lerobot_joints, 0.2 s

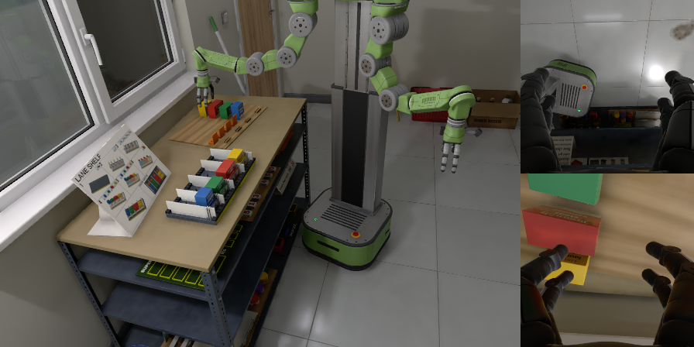R joints 71 28 35 42 136 126 40, 267 -731 126, 2 -6 -100, 90 43 -1, 88, tips 18 -52 146, 18 52 147, -18 52 147, -18 -52 146. L joints 68 -21 54 80 119 150 -115, 212 527 89, 0 0 -100, 97 26 0, 126, tips 18 74 147, 18 -74 147, -18 -74 147, -18 74 147. Torso joints 764. Base. Camera 1617 781 957, -62 -55 -56, -60 79 -10
{"right_j1.pos": 70.7, "right_j2.pos": 27.6, "right_j3.pos": 35.5, "right_j4.pos": 41.5, "right_j5.pos": 135.6, "right_j6.pos": 125.8, "right_j7.pos": 39.5, "right_grip.pos": 70, "right_thumb_x.pos": 17.9, "right_thumb_y.pos": -51.8, "right_thumb_z.pos": 146.1, "right_index_x.pos": 18.4, "right_index_y.pos": 52.0, "right_index_z.pos": 146.5, "right_middle_x.pos": -18.4, "right_middle_y.pos": 52.1, "right_middle_z.pos": 146.6, "right_ring_x.pos": -18.4, "right_ring_y.pos": -52.1, "right_ring_z.pos": 146.4, "left_j1.pos": 68.4, "left_j2.pos": -21.3, "left_j3.pos": 54.5, "left_j4.pos": 80.3, "left_j5.pos": 118.7, "left_j6.pos": 149.7, "left_j7.pos": -114.8, "left_grip.pos": 100, "left_thumb_x.pos": 18.4, "left_thumb_y.pos": 74.0, "left_thumb_z.pos": 146.6, "left_index_x.pos": 18.4, "left_index_y.pos": -74.1, "left_index_z.pos": 146.5, "left_middle_x.pos": -18.4, "left_middle_y.pos": -74.1, "left_middle_z.pos": 146.5, "left_ring_x.pos": -18.4, "left_ring_y.pos": 74.1, "left_ring_z.pos": 146.5, "t1.pos": 763.6, "forward.pos": 0.0, "left.pos": 0.0, "turn_left.pos": 0.0}

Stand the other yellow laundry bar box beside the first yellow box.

{"right_j1.pos": 75.5, "right_j2.pos": 40.4, "right_j3.pos": 23.1, "right_j4.pos": 35.8, "right_j5.pos": 141.4, "right_j6.pos": 115.7, "right_j7.pos": 50.1, "right_grip.pos": 70, "right_thumb_x.pos": 18.0, "right_thumb_y.pos": -51.2, "right_thumb_z.pos": 146.1, "right_index_x.pos": 18.4, "right_index_y.pos": 52.3, "right_index_z.pos": 146.5, "right_middle_x.pos": -18.4, "right_middle_y.pos": 52.5, "right_middle_z.pos": 146.6, "right_ring_x.pos": -18.4, "right_ring_y.pos": -52.4, "right_ring_z.pos": 146.4, "left_j1.pos": 68.4, "left_j2.pos": -21.4, "left_j3.pos": 54.4, "left_j4.pos": 80.4, "left_j5.pos": 118.7, "left_j6.pos": 149.6, "left_j7.pos": -114.7, "left_grip.pos": 100, "left_thumb_x.pos": 18.4, "left_thumb_y.pos": 74.0, "left_thumb_z.pos": 146.6, "left_index_x.pos": 18.4, "left_index_y.pos": -74.1, "left_index_z.pos": 146.5, "left_middle_x.pos": -18.4, "left_middle_y.pos": -74.1, "left_middle_z.pos": 146.5, "left_ring_x.pos": -18.4, "left_ring_y.pos": 74.1, "left_ring_z.pos": 146.5, "t1.pos": 763.6, "forward.pos": -0.2, "left.pos": 0.0, "turn_left.pos": 0.0}
